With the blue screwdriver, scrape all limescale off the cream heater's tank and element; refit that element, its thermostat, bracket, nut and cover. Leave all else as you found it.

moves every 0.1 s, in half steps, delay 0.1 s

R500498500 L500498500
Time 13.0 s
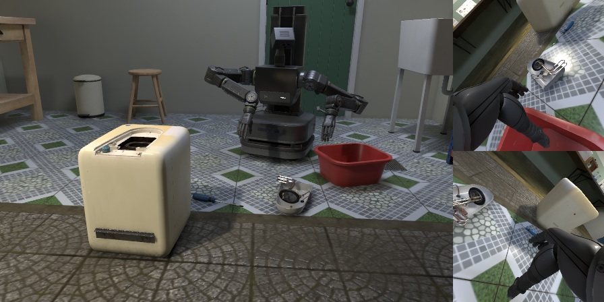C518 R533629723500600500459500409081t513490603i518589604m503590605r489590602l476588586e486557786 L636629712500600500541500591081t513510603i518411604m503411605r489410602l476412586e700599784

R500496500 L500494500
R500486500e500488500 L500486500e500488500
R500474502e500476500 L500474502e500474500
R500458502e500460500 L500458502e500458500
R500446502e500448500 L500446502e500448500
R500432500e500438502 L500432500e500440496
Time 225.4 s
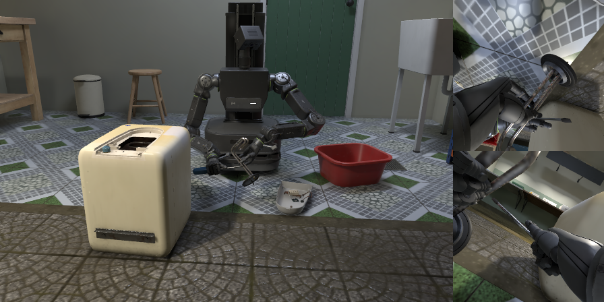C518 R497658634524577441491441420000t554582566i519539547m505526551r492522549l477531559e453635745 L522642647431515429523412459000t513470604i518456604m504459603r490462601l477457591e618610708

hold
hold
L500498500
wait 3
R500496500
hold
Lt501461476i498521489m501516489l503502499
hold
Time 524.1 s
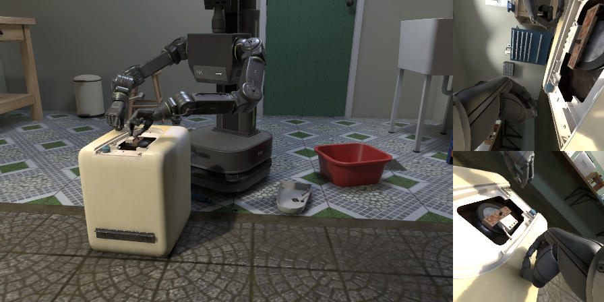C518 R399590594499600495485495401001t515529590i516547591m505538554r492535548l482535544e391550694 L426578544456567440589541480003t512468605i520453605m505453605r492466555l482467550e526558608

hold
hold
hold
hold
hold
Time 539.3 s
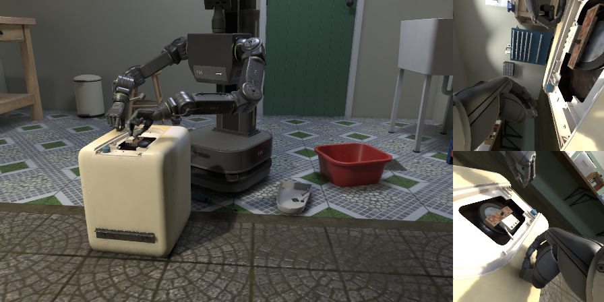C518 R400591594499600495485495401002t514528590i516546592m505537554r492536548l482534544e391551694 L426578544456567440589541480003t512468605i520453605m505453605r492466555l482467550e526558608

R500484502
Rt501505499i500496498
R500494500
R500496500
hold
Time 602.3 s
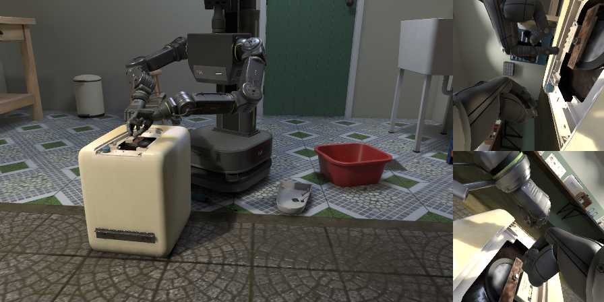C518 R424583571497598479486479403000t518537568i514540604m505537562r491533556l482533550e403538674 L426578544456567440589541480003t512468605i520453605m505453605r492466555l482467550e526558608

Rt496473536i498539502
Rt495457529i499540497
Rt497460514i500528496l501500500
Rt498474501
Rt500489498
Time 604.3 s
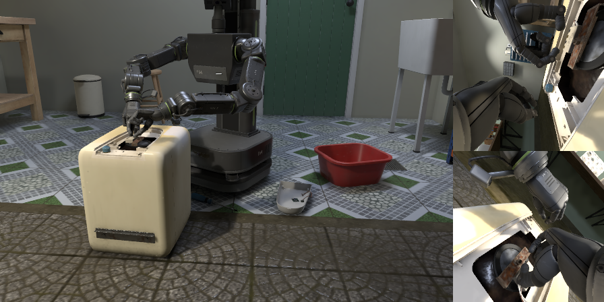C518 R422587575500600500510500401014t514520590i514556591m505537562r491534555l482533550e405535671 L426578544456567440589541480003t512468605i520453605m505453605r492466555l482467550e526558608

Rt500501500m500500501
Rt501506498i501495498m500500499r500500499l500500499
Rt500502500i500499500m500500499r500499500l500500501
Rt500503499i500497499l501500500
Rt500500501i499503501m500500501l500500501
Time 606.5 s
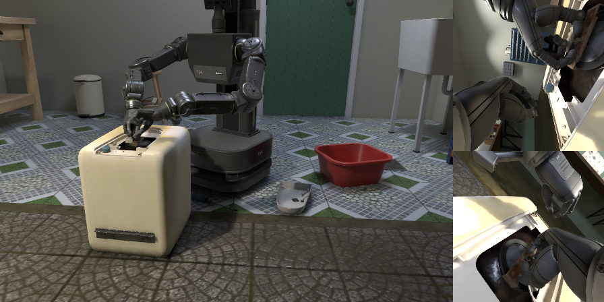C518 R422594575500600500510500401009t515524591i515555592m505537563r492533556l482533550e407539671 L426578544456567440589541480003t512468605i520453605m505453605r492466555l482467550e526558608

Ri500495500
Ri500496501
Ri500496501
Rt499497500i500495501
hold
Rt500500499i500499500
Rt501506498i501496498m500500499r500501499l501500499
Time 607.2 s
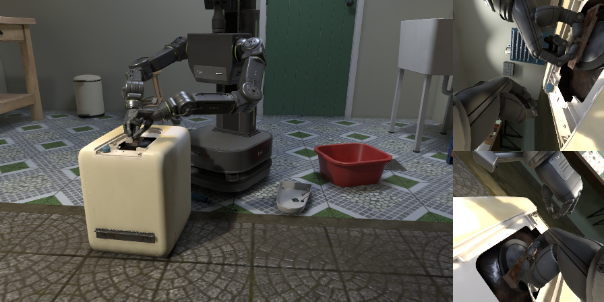C518 R422594575500600500510500401005t514525591i515547592m505537562r492533556l482533550e407539671 L427578544456567440589541480003t512468605i520453605m505453605r492466555l482467550e526558608

Rt502511496i502492495m500500497r500500497l501500498
Rt501512495i502489494
Rm500500497l501500498
Rt501510495m500500497r500500498l501500498
Rt501510495r500500498
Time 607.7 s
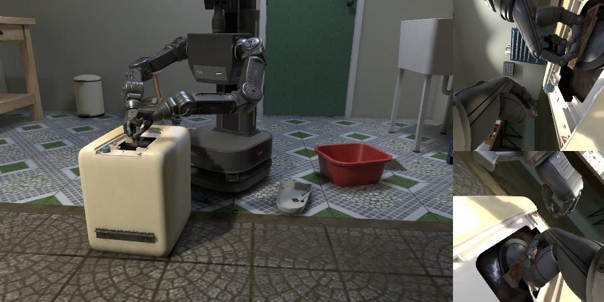C518 R422594575500600500510500401000t514529589i517546591m505537559r492533553l483533548e407539671 L426578544456567440589541480003t512468605i520453605m505453605r492466555l482467550e526558608

Rm500500497r500500498l500500498
Ri500490494r500500498l500500498
hold
Rt502510495m500500498r500500498l500500498
R500500502500504500500
R500500502500518500500e498490500
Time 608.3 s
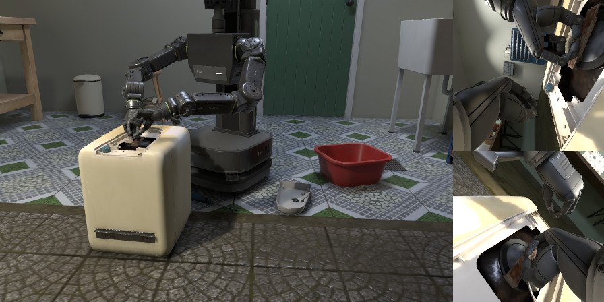C518 R422594575500600500510500401000t514529589i517546591m505537555r492533550l482533545e407539671 L426578544456567440589541480003t512468605i520453605m505453605r492466555l482467550e526558608

R500500502500532500500i501490495m500501498r500501499l500501499
R500500502500542500500
R498500504500548500500
R498500504500550500500
R498500504500552500500t503510495r500501499l500501499
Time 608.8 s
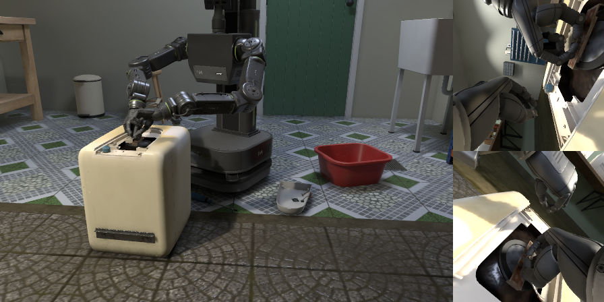C518 R422594575500600500488500401000t514529589i516546591m505538553r492534548l482534543e407537671 L427578544456567440589541480003t512468605i520453605m505453605r492466555l482467550e526558608

R500500504500552500500
R500500504500552500500
R500500504500552502500
R500500504500552502500r499501499
R500500504500552502500
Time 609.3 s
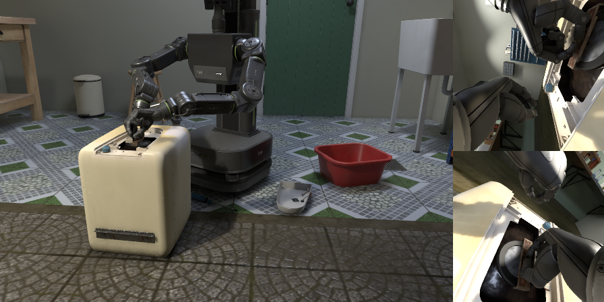C518 R422594575500600500456500410000t514529590i516546591m505538553r492535547l482535543e410537669 L426578544456567440589541480003t512468605i520453605m505453605r492466555l482467550e526558608

R500500504500548500500
R500500504500534500500
hold
R497500506500510500500
hold
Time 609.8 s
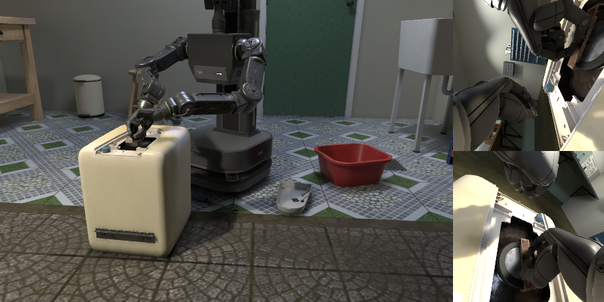C518 R422594575500600500436500423000t513529590i516546591m505538553r491536547l482535542e415538666 L427578544456567440589541480003t512468605i520453605m505453605r492466555l482467550e526558608

hold
Rt505511495
Rt503507497i501494497
Rt501502499i500498499
Rt500499500i500501500
R498502504t500498500i500501500
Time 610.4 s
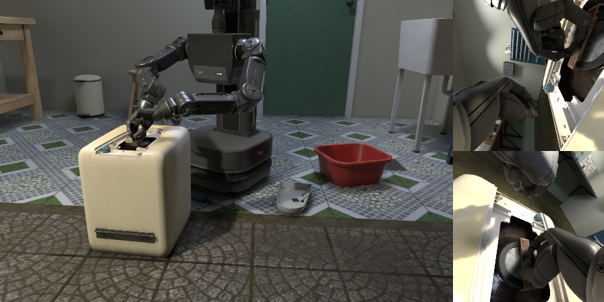C518 R422594575500600499435499424000t513529590i516547592m505538553r491536547l482535542e415538666 L427578544456567440589541480003t512468605i520453605m505453605r492466555l482467550e526558608

Rt500498500i499502500
Rt500497500i499503500
Rt500493500i498509500m500499502r500500501l500500501
Rt501495500i498511500m500499506r500499505l501498504
Rt502498501i498512501m500499507r500499504l500499503
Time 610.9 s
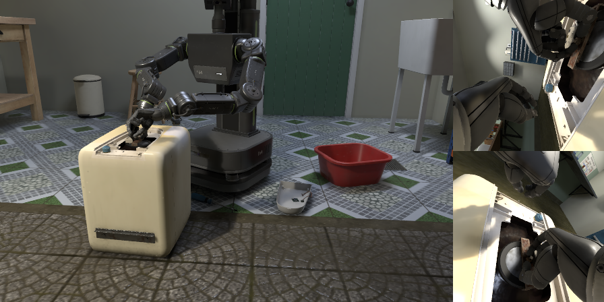C518 R423594575500600500435500424006t513524590i516548590m505537554r491536547l481535543e415538666 L427578544456567440589541480003t512468605i520453605m505453605r492466555l482467550e526558608

Rt502499501i498512501m500499506l501499505
R492496501i497512502m500500504r500498503
R492492501i497512502l501499503
R494488503500498498500m500501502r500499503l500499502
R494486503500484498500t500501500l500500501
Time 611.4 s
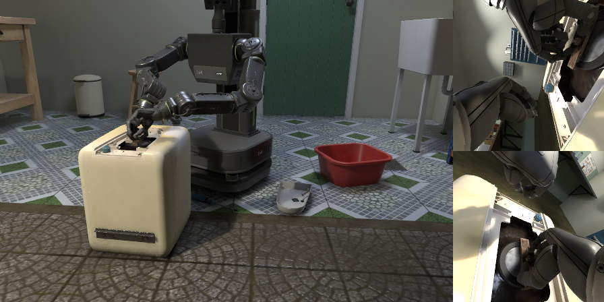C518 R422593575500600499435499424012t515522590i514558590m505536561r491533553l482533549e415538666 L426578544456567440589541480003t512468605i520453605m505453605r492466555l482467550e526558608

R496484502500468500500i498505502l500500501e473488511
R496482502500456500500i498504502r500501501
R498484500500450500500i499501501
R498490502500448500500i501495499
R500494500500448500500i501493499r500500501
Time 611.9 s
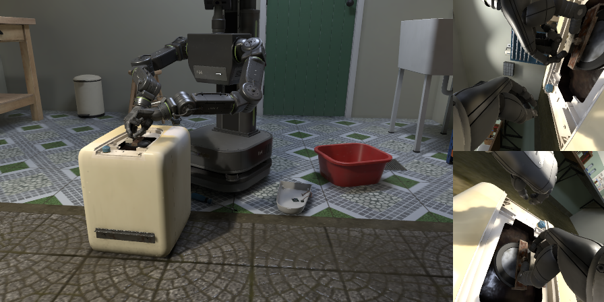C518 R422591575500600500454500411014t515523590i513562593m505537562r491534555l482533550e410536668 L426578544456567440589541480003t512468605i520453605m505453605r492466555l482467550e526558608

R500496500500448500500
R500498500500448500500
R500498502500448500500
R500498502498448498500
R500498500498450498500
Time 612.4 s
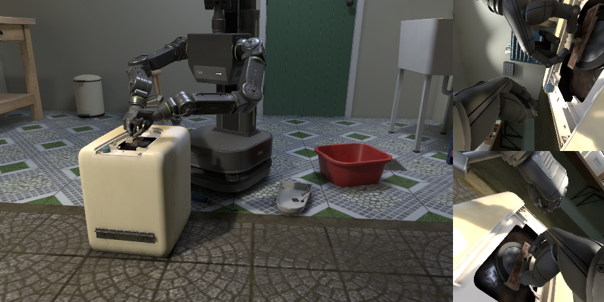C518 R422591575500600500487500401011t515524590i514556592m505537562r491534556l482533550e406536670 L426578544456567440589541480003t512468605i520453605m505453605r492466555l482467550e526558608

R500498500498456500500
R500498500498470500500
hold
hold
hold
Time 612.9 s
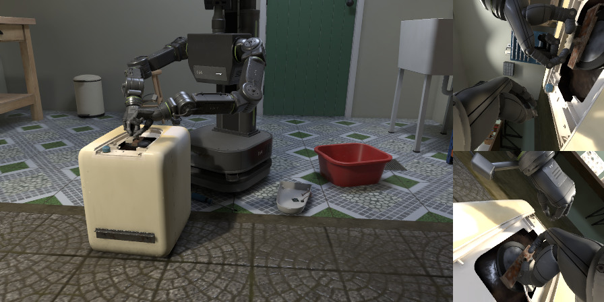C518 R422591575500600499510499401011t515524590i514556592m505537562r491534556l482533550e406537671 L426578544456567440589541480003t512468605i520453605m505453605r492466555l482467550e526558608

hold
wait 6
R500502502496512500500
R500508502492524501500e493500505
R500512502490532501500e493504507
R502514502488530501500e493506509
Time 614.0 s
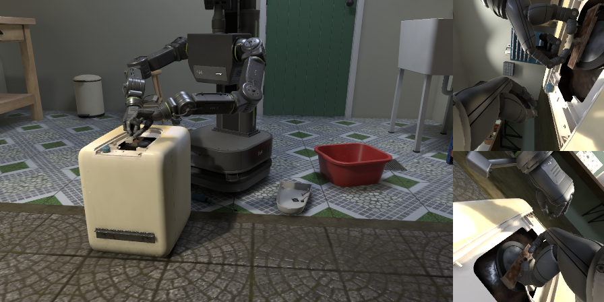C518 R422591575500600497504497400011t515524590i514556592m505537562r491534556l482533550e405537672 L426578544456567440589541480003t512468605i520453605m505453605r492466555l482467550e526558608

R502516502492522499500
R502518502
R500514502
hold
Rt500499501
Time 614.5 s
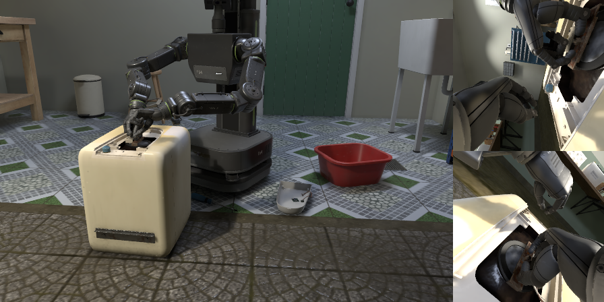C518 R422594575500600493492493401011t514524590i514556592m505537562r491534556l482533550e404538673 L426578544456567440589541480003t512468605i520453605m505453605r492466555l482467550e526558608

Rt500500501i501497499
Rt500504499i501493497m500500497r500500498l500501498
Rt501508498i502490496l501500498
Rt500501502i500499501m500500501r500500501l500500501
Rt500502502i500498502r500500501
Rt500498502i499501502m500500502l500500501
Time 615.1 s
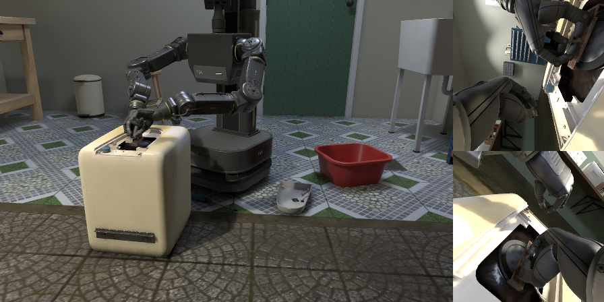C518 R422594575500600493491493401004t514527588i516550590m505537561r492533555l482533549e405539673 L426578544456567440589541480003t512468605i520453605m505453605r492466555l482467550e526558608

Rt501504499i501494497m500500498r500501498l500500499
Rt501510496i502490494r500500497l501500498
Rt502512495i503489493m500500497
Rt502512495i502489494m500500497r500500498l501501498
Rr500500498l501500498
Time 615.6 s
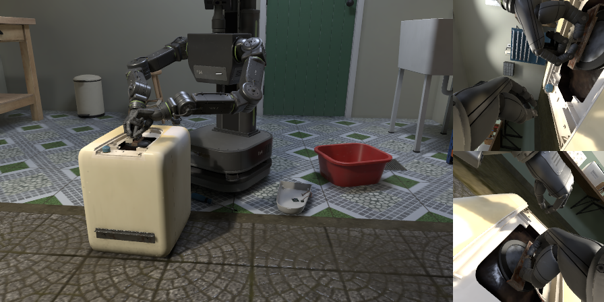C518 R422594575500600493491493401000t514529588i516547589m505537559r492534553l482533548e405539673 L426578544456567440589541480003t512468605i520453605m505453605r492466555l482467550e526558608

Rm500500497r500500498
Rt501512495i502488494r500500498l500500498
Rm500500497r500500498l500500498
hold
Rt502512495m500500498r500501498l500500498
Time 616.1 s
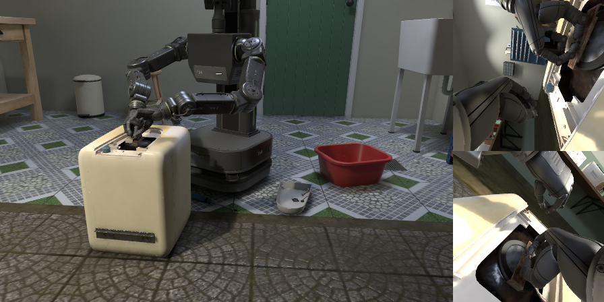C518 R422594575500600493491493401000t514529588i516546590m505537555r492534550l482533545e404539673 L426578544456567440589541480003t512468605i520453605m505453605r492466555l482467550e526558608

hold
hold
Rm500501499r500501499l500501499
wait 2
R500504502500512500500
R500504502500526500500r499501499l500501500
R500504502500536500500
R500504502500542500500
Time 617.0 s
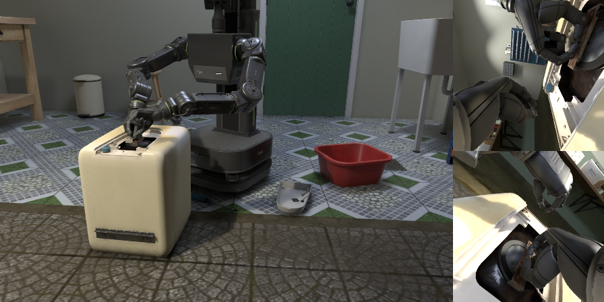C518 R422594575500600493487493401000t514529588i516546590m505538553r492535548l482534543e405539673 L426578544456567440589541480003t512468605i520453605m505453605r492466555l482467550e526558608

R500504502500544502500
R500504502500544502500
R500504502500544500500
R500504502500544500500
R502504502500544500500
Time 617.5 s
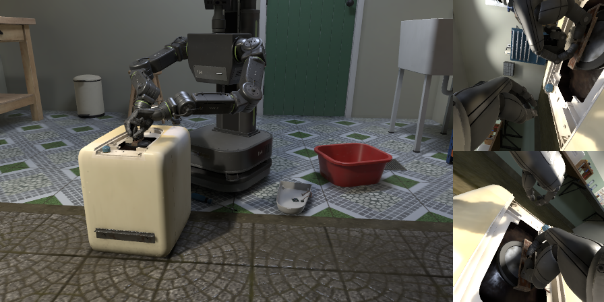C518 R422594575497600493460493409000t512530588i517546590m505538553r491536547l481535543e408540671 L426578544456567440589541480003t512468605i520453605m505453605r492466555l482467550e526558608

R500504502502544500500t505512495e537498478
R500504504502544500500
R500504504502542500500
R500504504500532502500
hold
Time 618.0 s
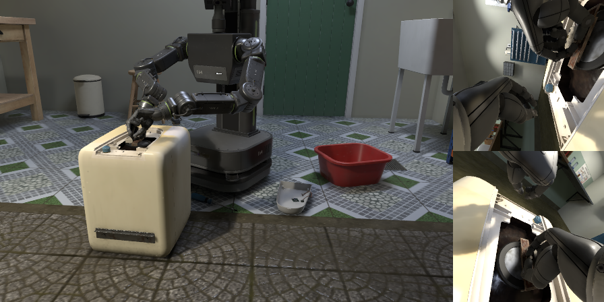C518 R422594575496600494436493424000t512530588i517546590m505538553r491536547l481535543e414540667 L427578544456567440589541480003t512468605i520453605m505453605r492466555l482467550e526558608

hold
hold
R498504504
Rt506512495
Rt505513495i502488494
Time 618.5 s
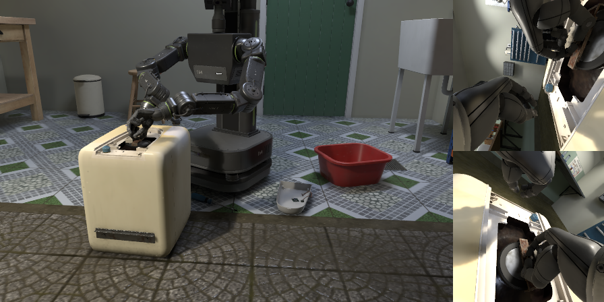C518 R422594575495600494430492429000t514531588i517545590m505538553r491536547l481535543e416540666 L427578544456567440589541480003t512468605i520453605m505453605r492466555l482467550e526558608

hold
hold
hold
Rt498510495i503487493
Rt498510494
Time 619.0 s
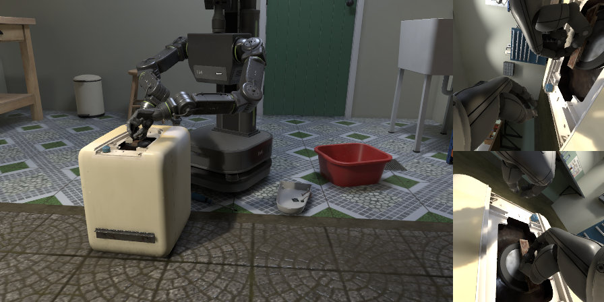C518 R422594575495600494430492429000t519536588i516544590m505538553r491536547l481535543e417540666 L427578544456567440589541480003t512468605i520453605m505453605r492466555l482467550e526558608

Rt498509495i503488494
Rt497502498i501496497m500499502r501499502l501499502
Rt496492501i499507500m500499504r501499503l500499503
Rt495487502i498512501m500499505r500499505l500499504
Rt495486503i498513502m500500504r500499503
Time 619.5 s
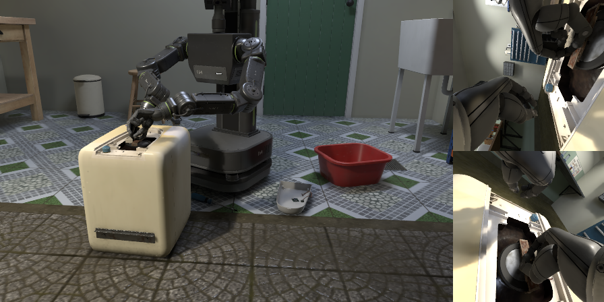C518 R422594575495600494430492429000t519535588i516545590m505537555r492535549l482534544e417540666 L427578544456567440589541480003t512468605i520453605m505453605r492466555l482467550e526558608

Rt495486503i498513502
Rt496487504i498513502m500500502r500500502l500500501
Rt497488503i498513502m500500504r500500503l500500501
Rt498491503i498509502r500500502
R496504504i498508503r500500502l501500501
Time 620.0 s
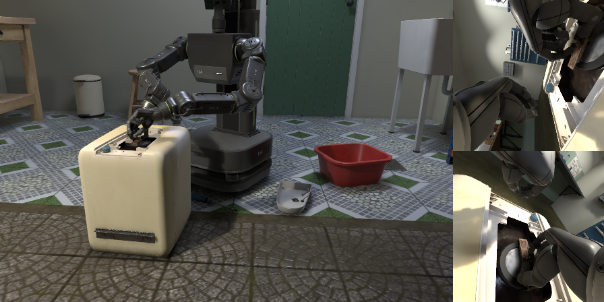C518 R422594575495600494430492429011t514522589i515556590m505536560r492534553l481534548e416539666 L426578544456567440589541480003t512468605i520453605m505453605r492466555l482467550e526558608

R496500504i498507503r500499501l501499502
R496494504t500495502l500500501
R496488504502494498500t500497502i498506503l500500501
R496482504502480500500t501499501i498505503l500500501
R494476501500466500500t501501500
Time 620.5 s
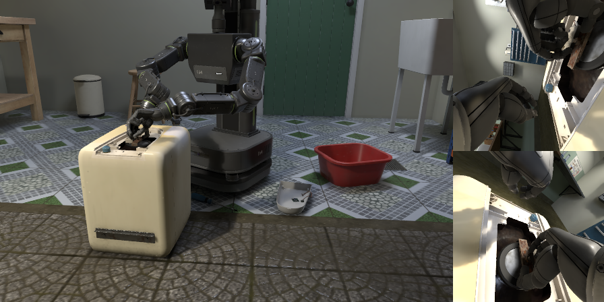C518 R422593575495600495430493429017t513518591i514558591m505537562r492534555l482533549e416539666 L426578544456567440589541480003t512468605i520453605m505453605r492466555l482467550e526558608

R494472501500456500500t501504499
R498474502500450500500t501505499i500497499
R500476500500448500500i501494498
R500478500500448500500e466486518
R500482500500448498500e470486517
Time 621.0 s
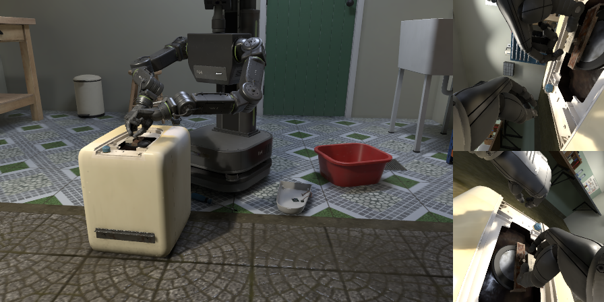C518 R422589575496600494455493411013t514522591i514558592m505537562r492533555l482533550e407537670 L426578544456567440589541480003t512468605i520453605m505453605r492466555l482467550e526558608

R500486502498448498500
R500490502498448498500
R500494502498454500500
R500496500500468500500
hold
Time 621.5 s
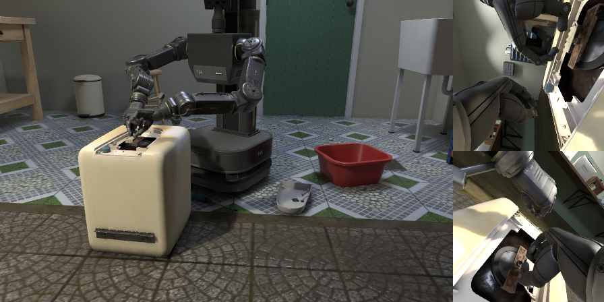C518 R422587575499600493484493402011t514523591i514556592m505537562r492533555l482533550e403536673 L426578544456567440589541480003t512468605i520453605m505453605r492466555l482467550e526558608

hold
hold
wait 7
Rt501501500
Rt515508502i499511505m499500508r500500502
Rt533522498i500530507m498514532r499502520l500499507
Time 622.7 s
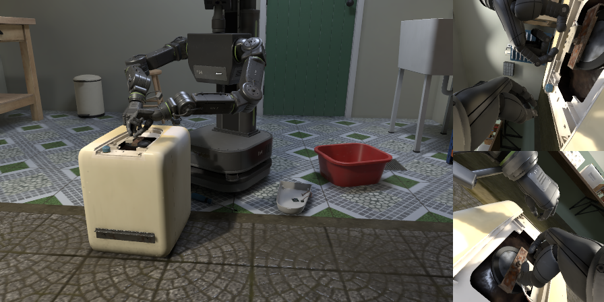C518 R422587575500600493491493401011t514523591i514556592m505537562r492533555l482533550e403536673 L426578544456567440589541480003t512468605i520453605m505453605r492466555l482467550e526558608

Rt539537488i502553496m498554542r496529543l496509528
Rt527547476i506551486m499583521r494574535l488542536
Rt503547471i507534483m500580493r495583510l483567516
Rt492532479i507514489r497560488
Rt493516488i504502499m500509493l493528490
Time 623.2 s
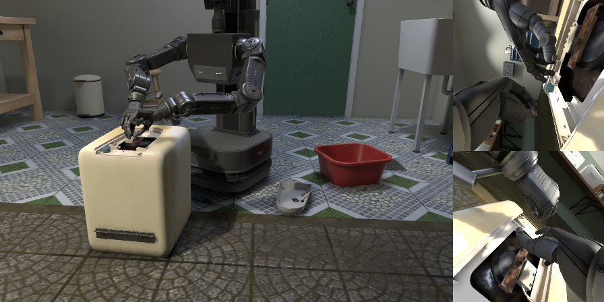C518 R422587575500600493491493401031t558570573i518615586m503612600r486595600l471567589e403536673 L426578544456567440589541480003t512468605i520453605m505453605r492466555l482467550e526558608

Rt496501500i499489510m500490507l498507494
Rt497486509i493464523m499454517r501476512l500492505
Rt489473512i492438522m500423495r504434507l508461509
Rt479464507i496435512m502426468r506420476l515438489
Rt474465497i499455501m503455461r505442460l514446472
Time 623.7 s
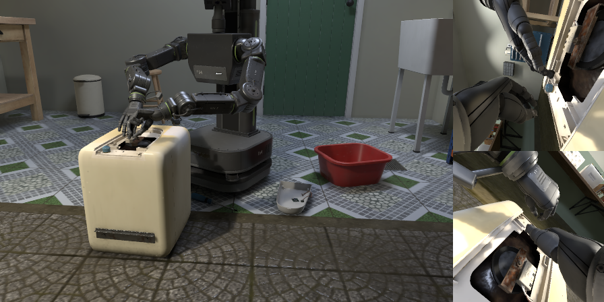C518 R422587575500600493491493401000t545574571i515588604m502582605r487591600l467586584e403536673 L426578544456567440589541480003t512468605i520453605m505453605r492466555l482467550e526558608

Rt479474494i500481498r503478462l511473465
Rt488485497i500494499l505495479
Rt495495499i500498499m500499495r500500493
R500498500496502500500t499499499m500500495l500500497
R505498493488506503500t499499498i500498499
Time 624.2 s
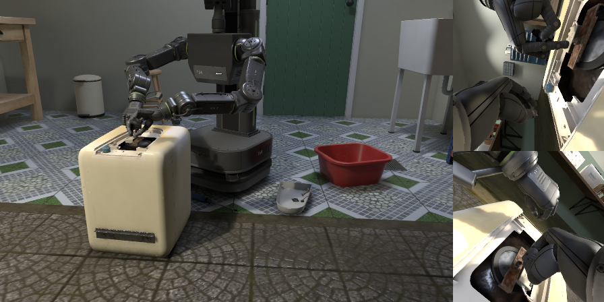C518 R422587575500600493491493401000t519538569i514543605m505537566r492534557l481532552e403536673 L426578544456567440589541480003t512468605i520453605m505453605r492466555l482467550e526558608

R508500487479510504500t498499498i500499500
R510506485477510503500
R510510487478510501500
R507520491
R504524496
